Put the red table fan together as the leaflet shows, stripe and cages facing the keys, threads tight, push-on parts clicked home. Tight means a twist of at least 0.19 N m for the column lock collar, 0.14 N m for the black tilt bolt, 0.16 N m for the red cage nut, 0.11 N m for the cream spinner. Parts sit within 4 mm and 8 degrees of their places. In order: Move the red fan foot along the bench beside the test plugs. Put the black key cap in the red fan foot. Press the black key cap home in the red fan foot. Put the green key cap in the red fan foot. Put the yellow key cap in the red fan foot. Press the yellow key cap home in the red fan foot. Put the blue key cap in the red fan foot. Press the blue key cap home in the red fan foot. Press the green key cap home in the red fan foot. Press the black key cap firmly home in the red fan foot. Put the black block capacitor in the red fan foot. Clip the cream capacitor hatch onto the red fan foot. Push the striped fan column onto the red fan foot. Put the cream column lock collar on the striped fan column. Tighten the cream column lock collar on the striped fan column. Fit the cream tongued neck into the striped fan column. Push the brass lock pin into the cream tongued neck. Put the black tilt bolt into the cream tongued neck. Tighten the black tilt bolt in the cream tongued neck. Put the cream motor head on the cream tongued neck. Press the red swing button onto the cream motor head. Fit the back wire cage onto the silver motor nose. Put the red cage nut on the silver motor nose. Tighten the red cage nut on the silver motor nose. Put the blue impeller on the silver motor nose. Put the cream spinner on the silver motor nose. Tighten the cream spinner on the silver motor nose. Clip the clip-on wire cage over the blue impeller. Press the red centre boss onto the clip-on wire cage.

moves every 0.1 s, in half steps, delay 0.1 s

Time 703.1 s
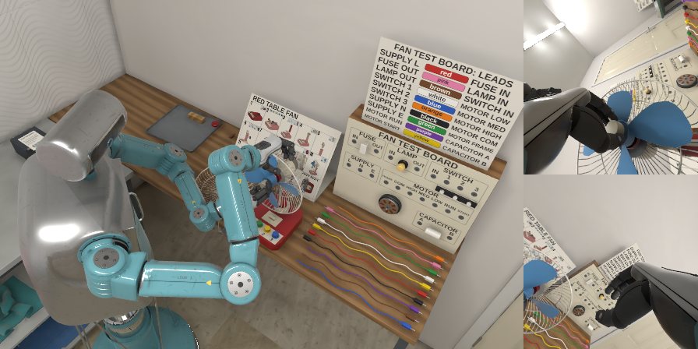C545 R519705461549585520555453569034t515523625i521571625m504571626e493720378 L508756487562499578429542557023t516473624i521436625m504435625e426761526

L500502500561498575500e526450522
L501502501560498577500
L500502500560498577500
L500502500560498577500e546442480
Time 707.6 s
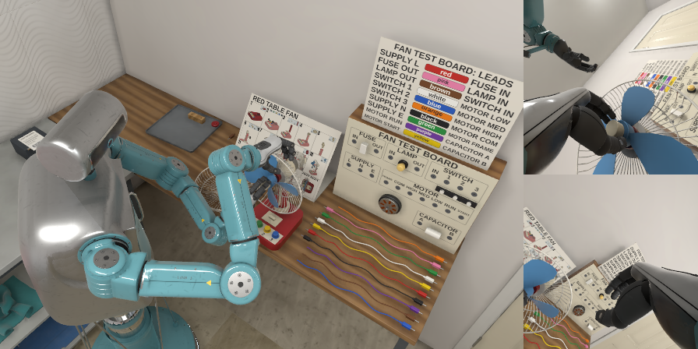C545 R519705461549585520555453569034t515523625i521571625m504571626e493720379 L509756487562499578491599508038t516480624i521427625m504427625e429767504

L499498501479500473500t499495500i500504501m500505500
Lt500495500i500504500m500505500
Lt500495500i500507500m500505500
Lt500495500i500506500m500505500
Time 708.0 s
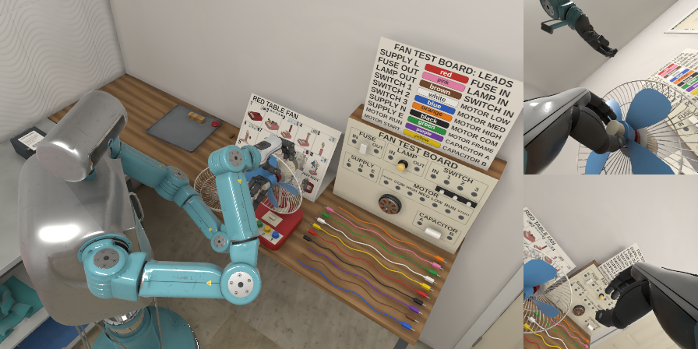C545 R519705461549585520555453569034t515523625i521571625m504571626e493720379 L508756487563499578508600495029t515475624i521431626m504432625e430767499

Lt500501500i500506500m500505500
Lt500499500i500502500m500501500
Lt501494498i500503498m500501499
Lt501489498i500505498m500501499
Lt501487497i500507498m500503499
L499500499501500501500t501489498
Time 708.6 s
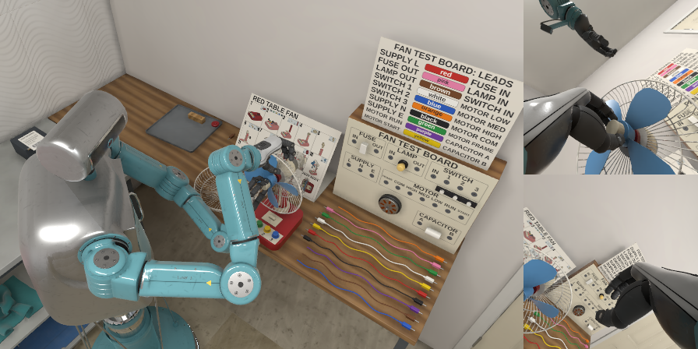C545 R519705461549585520555453569034t515523625i521571625m504571626e493720379 L508756487563499578507600495023t515473624i521435625m504435625e430767500

L500500500513500518500t500493498i500505499m500502499
L501500499530500538500
L501502499545500558500
L500502497555500570500
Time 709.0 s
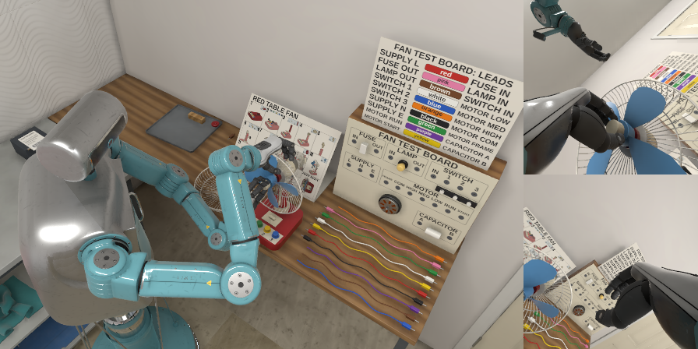C545 R519705461549585520555453569034t515523625i521571625m504571626e493720379 L508756487563500578488599510023t515473624i521435625m504435625e428767509

L499502499560500574500t500492498m501503499
L499502499561500572500t501490498i499506498e492474571
L499502499563500574500t501489498i499507498
L501502499561498575500e508462545
